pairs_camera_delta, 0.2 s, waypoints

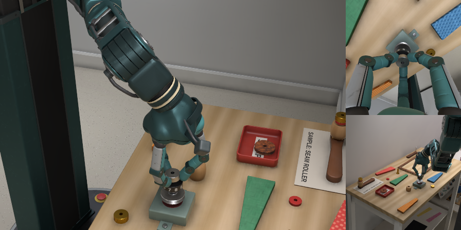R -2 103 951, -2 82 57, -100 -3 0, 20, tips 0 -19 151, 15 9 152, -15 9 151. Base. Camera 707, 0 -83 -56

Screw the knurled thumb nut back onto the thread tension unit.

position x=+0 y=+0 z=+1 rotation rx=-1.1 ry=+25.8 rz=+16.3 grip=-15 thumb thumb_x=+0 thumb_y=+24 thumb_z=-13 index index_x=-30 index_y=-17 index_z=-22 middle middle_x=+29 middle_y=-19 middle_z=-22 | base forward=+0 left=+0 turn_left=+0.0
